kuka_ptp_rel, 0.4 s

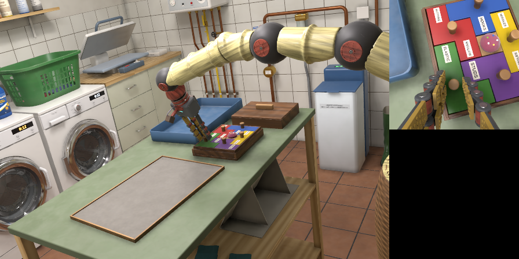R joints -5 66 10 35 -26 74 105, 864 -37 72, -1 -43 -90, -100 2 0, 27. Torso joints 242. Camera -151 946 629, 69 -64 -35, -72 -68 -17

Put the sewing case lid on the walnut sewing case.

PTP_REL {A1 1.08, A2 -11.46, A3 4.74, A4 9.78, A5 -1.06, A6 -4.94, A7 -3.13}
GRIP(34.3)
